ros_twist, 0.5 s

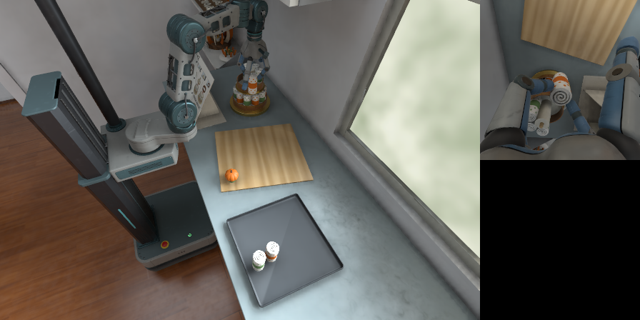R 583 62 1092, 0 0 -100, -75 67 0, 39, tips 0 -28 157, 121 0 141, 0 30 157, -118 0 143. Base. Camera 177 -813 1683, 22 59 -78, 93 -37 -2

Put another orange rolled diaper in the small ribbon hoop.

twist: {linear: {x: 0.073, y: 0.144, z: 0.013}, angular: {x: 0.00, y: 0.01, z: 0.36}}
gripper: {position: 0.036}
thumb: {thumb_x: 0.000, thumb_y: 0.000, thumb_z: 0.000}
index: {index_x: 0.000, index_y: 0.000, index_z: 0.000}
middle: {middle_x: 0.000, middle_y: 0.000, middle_z: 0.000}
ring: {ring_x: 0.000, ring_y: 0.000, ring_z: 0.000}
cmd_vel: {linear: {x: 0.000, y: 0.000}, angular: {z: 0.000}}
